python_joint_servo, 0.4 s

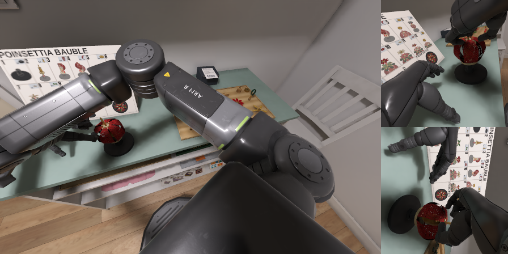R joints 104 -6 -102 85 59 -116 71, 486 -1 935, -3 -69 -72, 100 -4 0, 20, tips 16 22 107, 17 71 108, 6 44 74, -9 40 66, -21 39 59. L joints 67 21 -43 51 105 -86 -48, 563 86 861, -37 -39 -84, -31 91 -29, 96, tips 15 12 123, 21 -106 124, 4 -106 125, -13 -107 122, -28 -104 102. Torso joints 229. Base. Head -43 49. Camera 101 -51 1308, 40 -44 -80, -67 -74 7
right.servo_j([1.815, -0.101, -1.780, 1.485, 1.027, -2.021, 1.235])
right.gripper.move(0.020)
right.move_thumb(0.016, 0.022, 0.107)
right.move_index(0.017, 0.071, 0.108)
right.move_middle(0.006, 0.044, 0.074)
right.move_ring(-0.009, 0.040, 0.066)
right.move_little(-0.021, 0.039, 0.059)
left.servo_j([1.165, 0.362, -0.745, 0.890, 1.840, -1.502, -0.841])
left.gripper.move(0.096)
left.move_thumb(0.015, 0.012, 0.123)
left.move_index(0.021, -0.106, 0.124)
left.move_middle(0.004, -0.106, 0.125)
left.move_ring(-0.013, -0.107, 0.122)
left.move_little(-0.028, -0.104, 0.102)
torso.move(0.229)
base.move(0.000, 0.000, 0.000)
head.move(-0.742, 0.855)

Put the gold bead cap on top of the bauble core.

right.servo_j([1.909, -0.075, -1.749, 1.471, 1.082, -1.975, 1.167])
right.gripper.move(0.019)
right.move_little(-0.021, 0.039, 0.058)
left.servo_j([1.165, 0.359, -0.746, 0.885, 1.838, -1.501, -0.844])
torso.move(0.230)
